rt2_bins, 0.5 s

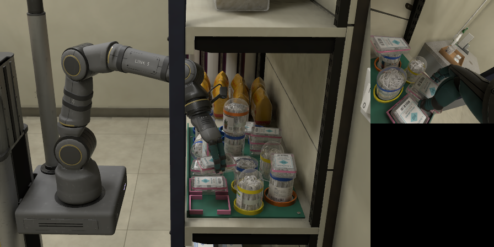R 454 -242 96, 18 5 -98, 23 -97 -1, 49, tips 13 8 105, 18 69 105, 4 70 106. Base. Camera 399 -1247 631, -2 92 -40, 100 2 0

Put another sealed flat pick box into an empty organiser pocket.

0 120 98 92 127 128 93 145 128 128 128 128 128 128 128 128 128 128 128 128
